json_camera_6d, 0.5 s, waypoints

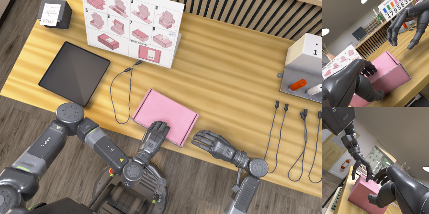R 145 143 852, -70 -20 69, -56 -46 -70, 40, tips 15 19 124, 21 74 125, 4 74 125, -12 75 122, -27 77 109. L 6 116 892, 22 -15 96, -45 86 24, 57, tips 15 -10 125, 21 -83 125, 4 -82 125, -13 -84 122, -28 -86 109. Base. Camera 1823, -1 -23 -97
{"right": {"position": [0.145, 0.143, 0.852], "rotation": [-0.457, 0.866, -0.203, -0.555, -0.456, -0.696], "gripper": 0.040, "thumb": [0.015, 0.019, 0.124], "index": [0.021, 0.074, 0.125], "middle": [0.004, 0.074, 0.125], "ring": [-0.012, 0.075, 0.122], "little": [-0.027, 0.077, 0.109]}, "left": {"position": [0.006, 0.116, 0.892], "rotation": [0.866, 0.483, -0.126, -0.446, 0.862, 0.240], "gripper": 0.057, "thumb": [0.015, -0.010, 0.125], "index": [0.021, -0.083, 0.125], "middle": [0.004, -0.082, 0.125], "ring": [-0.013, -0.084, 0.122], "little": [-0.028, -0.086, 0.109]}, "base": [0.000, 0.000, 0.000]}

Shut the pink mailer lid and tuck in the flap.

{"right": {"position": [0.145, 0.143, 0.853], "rotation": [-0.457, 0.866, -0.204, -0.554, -0.456, -0.696], "gripper": 0.040, "thumb": [0.015, 0.019, 0.124], "index": [0.021, 0.074, 0.125], "middle": [0.004, 0.074, 0.125], "ring": [-0.013, 0.074, 0.122], "little": [-0.027, 0.077, 0.109]}, "left": {"position": [0.002, 0.114, 0.859], "rotation": [0.867, 0.482, -0.124, -0.447, 0.864, 0.232], "gripper": 0.057, "thumb": [0.015, -0.010, 0.125], "index": [0.022, -0.083, 0.125], "middle": [0.004, -0.082, 0.126], "ring": [-0.013, -0.084, 0.122], "little": [-0.028, -0.086, 0.109]}, "base": [0.000, 0.000, 0.000]}
